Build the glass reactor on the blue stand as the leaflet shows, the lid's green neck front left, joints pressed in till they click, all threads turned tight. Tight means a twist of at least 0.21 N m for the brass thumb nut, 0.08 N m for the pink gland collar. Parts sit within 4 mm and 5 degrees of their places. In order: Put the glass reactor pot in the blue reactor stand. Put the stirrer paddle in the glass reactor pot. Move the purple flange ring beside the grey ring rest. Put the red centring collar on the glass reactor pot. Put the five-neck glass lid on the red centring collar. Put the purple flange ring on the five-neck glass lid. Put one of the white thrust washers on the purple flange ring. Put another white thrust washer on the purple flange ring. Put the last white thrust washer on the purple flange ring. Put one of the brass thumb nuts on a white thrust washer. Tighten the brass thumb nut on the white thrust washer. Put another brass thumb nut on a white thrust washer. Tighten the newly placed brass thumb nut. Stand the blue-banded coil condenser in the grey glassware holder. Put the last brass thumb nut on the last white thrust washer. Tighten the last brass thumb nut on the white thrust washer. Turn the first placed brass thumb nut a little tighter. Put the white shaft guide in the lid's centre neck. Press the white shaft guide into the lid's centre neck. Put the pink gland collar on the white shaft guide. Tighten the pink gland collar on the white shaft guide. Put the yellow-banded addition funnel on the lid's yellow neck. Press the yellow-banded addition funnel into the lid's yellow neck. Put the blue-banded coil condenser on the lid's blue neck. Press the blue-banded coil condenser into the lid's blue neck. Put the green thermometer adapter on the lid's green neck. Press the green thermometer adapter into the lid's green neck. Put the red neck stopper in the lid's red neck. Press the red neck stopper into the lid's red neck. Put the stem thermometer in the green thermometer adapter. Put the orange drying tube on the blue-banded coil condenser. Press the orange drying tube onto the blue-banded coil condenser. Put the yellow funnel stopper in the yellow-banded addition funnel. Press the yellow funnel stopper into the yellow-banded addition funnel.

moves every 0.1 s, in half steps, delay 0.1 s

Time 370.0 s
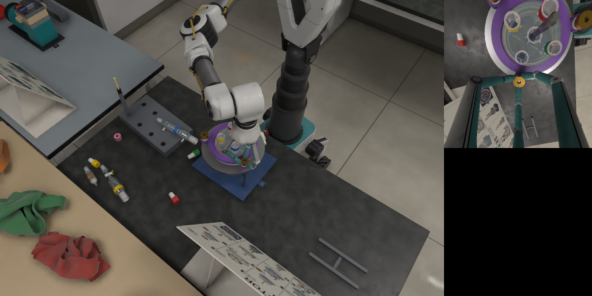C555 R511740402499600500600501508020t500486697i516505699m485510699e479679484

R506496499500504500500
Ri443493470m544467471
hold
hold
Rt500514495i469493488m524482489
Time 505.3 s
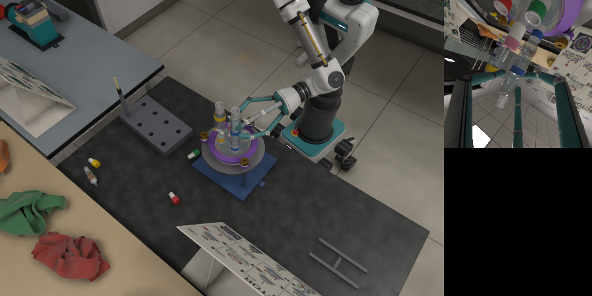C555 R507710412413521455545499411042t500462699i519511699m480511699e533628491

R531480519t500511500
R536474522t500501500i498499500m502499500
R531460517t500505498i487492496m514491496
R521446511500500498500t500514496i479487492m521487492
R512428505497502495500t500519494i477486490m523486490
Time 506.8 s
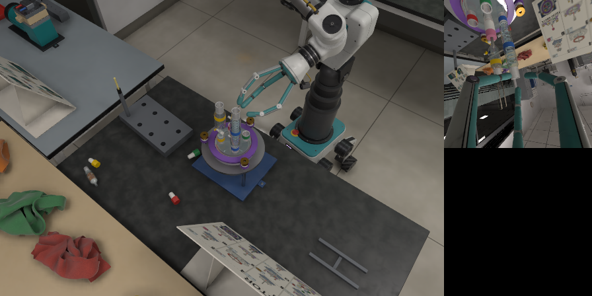C555 R511689415423551462490431428034t500477699i520512700m480512699e513624510

R489490497434570424500
R488490495438576425500
R488490495441580428500
R488490495445586429500
R488490495450590432500
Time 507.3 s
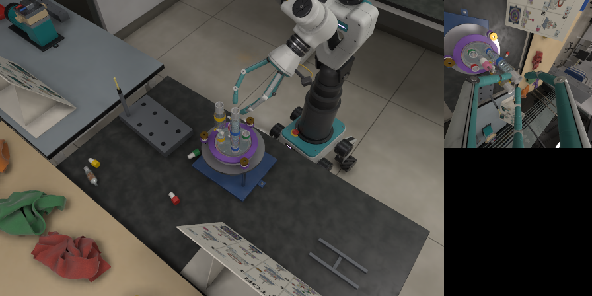C555 R509689415439573469428432482034t500477699i520512700m480512699e504632511

R488490495455594433500
R488490495459598436500
R486490495464602439500
R488492495471604441500
R488492493476608444500
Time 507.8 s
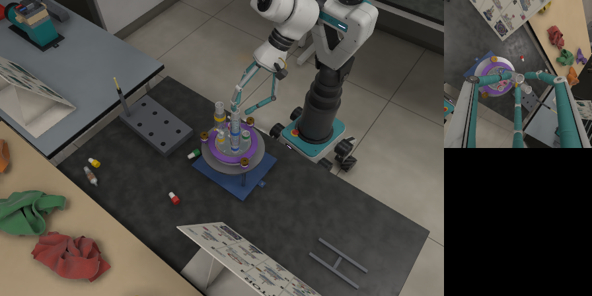C555 R508688415459589480418474551034t500477699i520512700m480512699e501637509

R488494493481610447500e501522477
R486494493486612450500
R486494495492612452500
R488494495498612457500
R488496495503608460500
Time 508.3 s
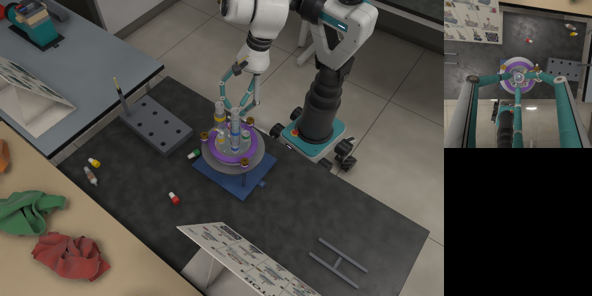C555 R506688415483598492473503596034t500477699i520512700m480512699e501642504

R491496496504592468500
R493500498506574476500
R498512499505548486500
R501524498504528493500
R502528500
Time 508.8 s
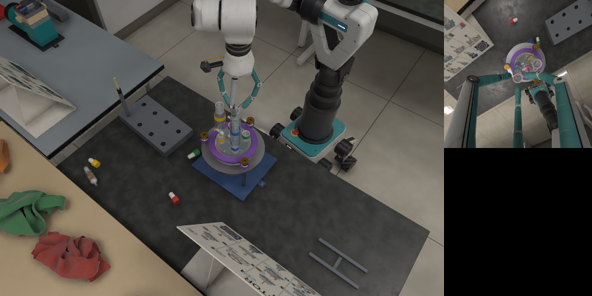C555 R505689414499600500527501596034t500477699i520512700m480512699e503646499

R502526500
R502516500
hold
R504502501
hold
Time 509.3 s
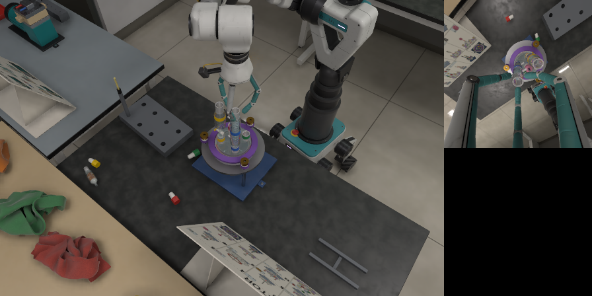C555 R505693414500600500531500595034t500477699i520512700m480512699e501647499

hold
hold
hold
Rt500505500i496497500m504497500
hold
Rt500505500i495497500m504498500
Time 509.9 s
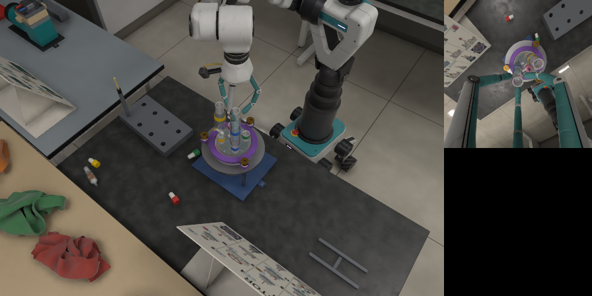C555 R505693414500600500531500595027t500481699i518510700m482510699e501647500

Rt500505500i495498500m504498500
Ri495498500m504498500
Rt500499500i500500499m504498500
Rt500505498i493495497m506497498
Rt500515495i482489492m517490493
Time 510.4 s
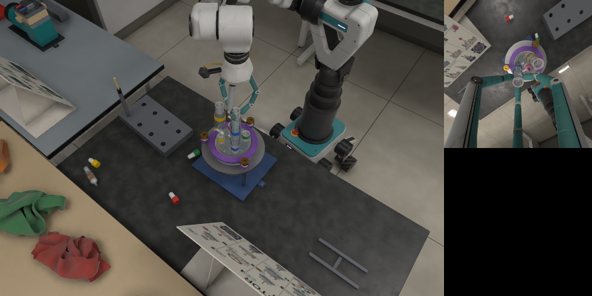C555 R505693414500600500531500595022t500482699i516509699m486508700e501647500

Rt500523492i472484488m525485488
Rt500518494i477486491m520488491
hold
hold
R504498499500480500500
R504498499500446500500
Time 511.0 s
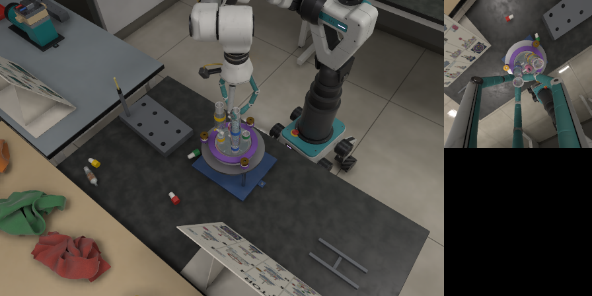C555 R505694414500600500530500595019t500484699i514509699m487508699e501647500

R504498499500412500500
R504498501500390500500i479484490
R502498501500382500500t500518494i477483490m522488491
R502498501500378500500t500520492i474482488m525486489
R504498501500378500500t500523491i471480486m527485487
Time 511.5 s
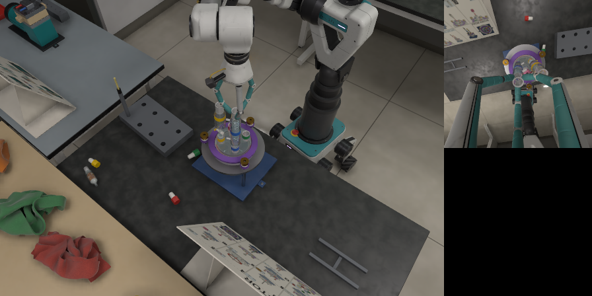C555 R505694414500600501469500595019t500484699i514509699m487508699e501649499

R504498499500378500500t500524491i470480485m529484486
R504498499500378500500i470479485
R504498501500378500500m528483486
R504498501500378500500
R502498501500378500500
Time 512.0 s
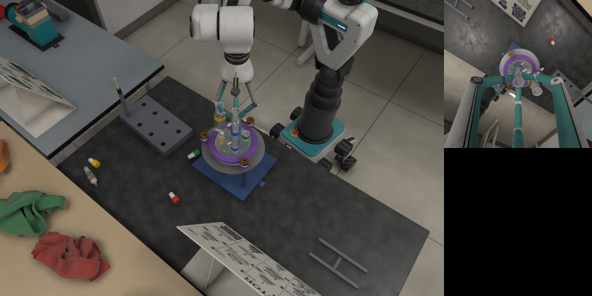C555 R505694414500600501409500542018t500485699i514509699m488508699e500650498

R504498499500378500500
R504498499500378500500
R504498501500378500500e501494504
R504498501500376500500
R502496501500376500500
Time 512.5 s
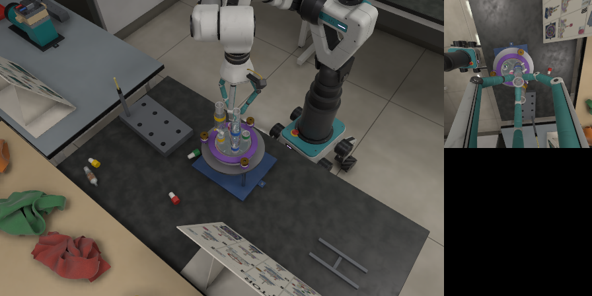C555 R505694414500600500408500461018t500485699i514509699m488508699e500650499

R502498501500378500500e500500500
R502502500500398500500
R502506501500434500500
R504512501500466500500
R504518499
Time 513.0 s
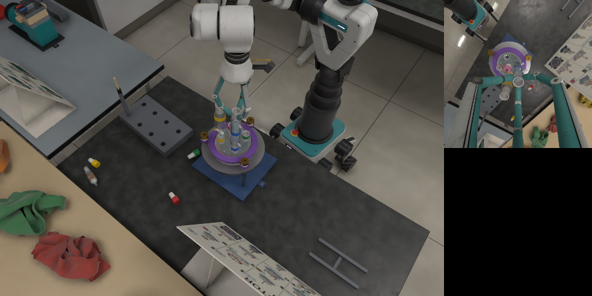C555 R505694414500600499453499412018t500485699i514509699m487508699e500650499

R502522500
R501528498
R500528498
Ri470481486
hold
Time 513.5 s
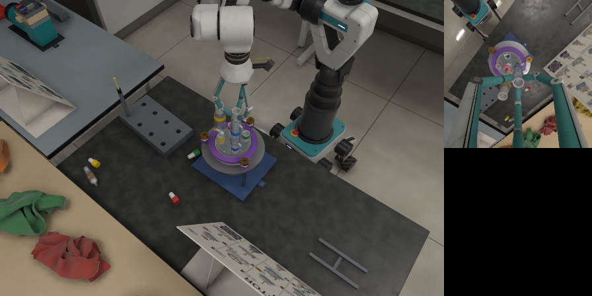C555 R505695415500600499457499410018t500485698i514510699m487508698e499651499

hold
R501512498
R501498498
R503494497
R503490497
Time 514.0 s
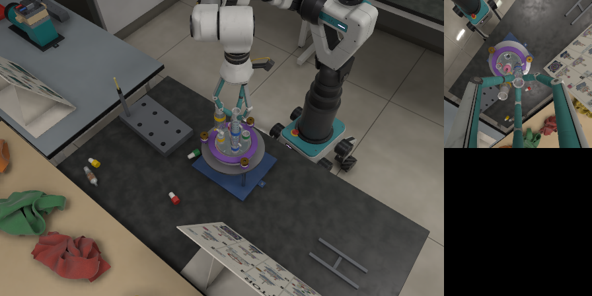C555 R505694415500600499457499410018t500485698i513510699m487508698e500651499

hold
hold
hold
hold
hold
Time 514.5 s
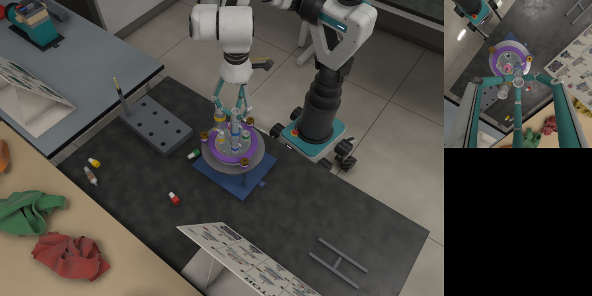C555 R505694414500600500457500410018t500485698i513510699m487507698e500650499

R506496499t500512496i484490494m515491494
R506498499t500499500i500500501m501500500
R506500499i501500500m499500500
Rt500499500i501501500m499501500
Rt500499499i502501499m499501499
Rt500498500i502501500m499501500
Rt500494500i505502500m496503500
Rt500494501m495503501
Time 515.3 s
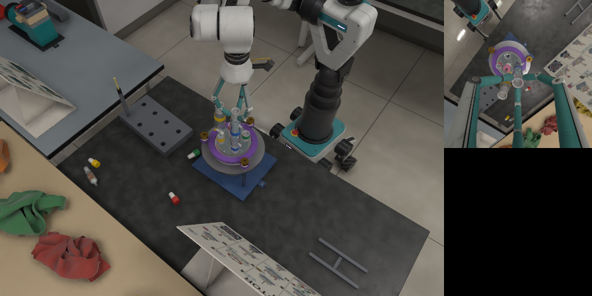C555 R505694414500600500456499410026t500481698i516511699m483509699e500650499

Rt500496501i504501500m496502501
R502498501i502500500m499501500
hold
hold
R502498501
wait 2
R502498501t500505500i496497500m503498500
hold
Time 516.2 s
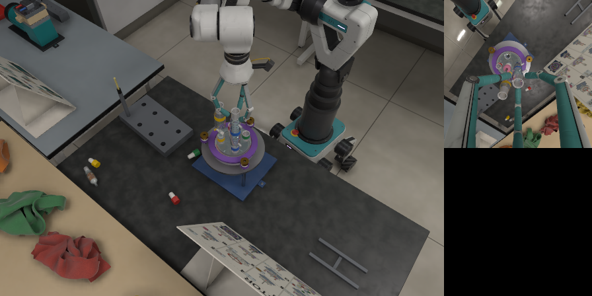C555 R505694414500600500456500410035t500476700i521512699m480512699e499650499

Rt500505500i496497500m503498500
Rt500505500i496498500m503498500
Rt500505500i496498500m503498500
Rt500505500i496498500m503498501
Rt500501499i499499499m500500501
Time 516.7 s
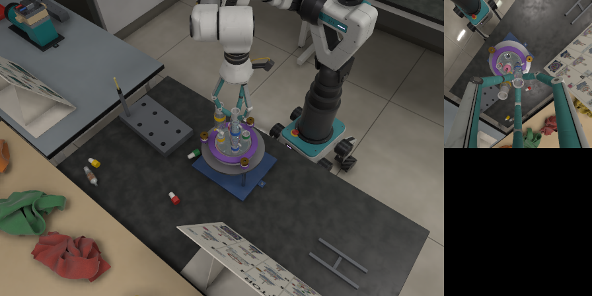C555 R505694414500600500456500410021t500484699i515509699m485509699e499650499

Rt500508497i490494496m509495497
Rt500515494i481489492m518490492
Rt500520492i475485489m524486489
R504498501500492500500
R504498499500480500500t500516495i479488492m519489493
R504498499500468500500t500512496i482491493m515491494
R504498499500460500500
R502498500500464502500i483490494m517492494
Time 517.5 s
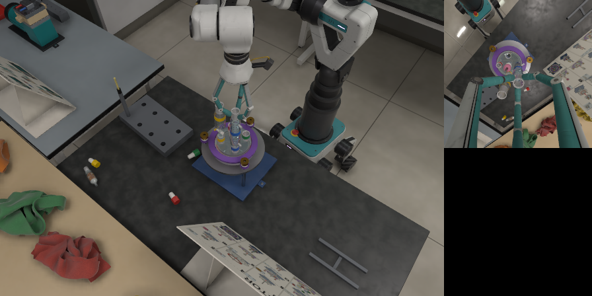C555 R505694414500600500466500406019t500485699i514509699m484507699e499651499

Ri484489494m518494493
Rt500513496i484488494m520494493
R502498500500496500500t500515495i483486492m523494491
Rt500517494i481484491m526493490
Rt500518494i480483490m527492490
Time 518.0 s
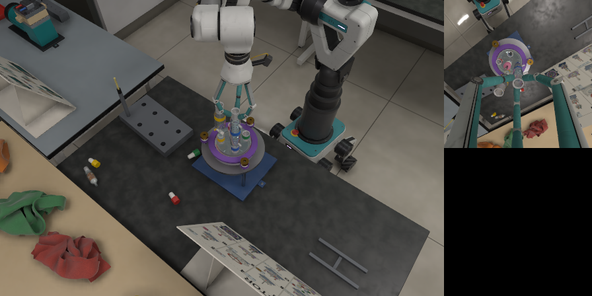C555 R505694414500600500479500402019t500486698i512510699m484506699e499651499

Rm527493490
Ri480482490
hold
R502498500500504500500t500509498i490491496m514497496
R502498500500514500500t500501500i499500500m500500501
R502498500500524500500t500499500i501501500m499500500
R502498501500534500500t500499500i501501500m499501500
R502498501500540500500t500498499i501501499m499501499
